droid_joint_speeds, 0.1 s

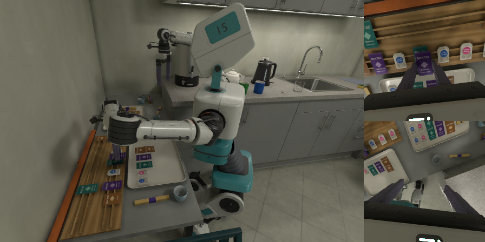R joints 152 29 -123 88 -39 97 -134, 404 -175 331, 0 0 -100, 0 -100 0, 128. L joints 111 45 -115 99 -77 78 -101, 479 242 56, 1 0 -100, 51 -86 0, 46. Torso joints 231. Base. Camera -18 832 650, 25 -84 -48, -95 -31 5

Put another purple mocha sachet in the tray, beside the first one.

[0.00, 0.00, 0.00, 0.00, 0.00, 0.00, 0.00, 0.00, 0.07, 0.00, 0.06, 0.76, -0.08, -0.06, 0.76, 0.66, 0.000, 0.000, 0.000, 0.00]
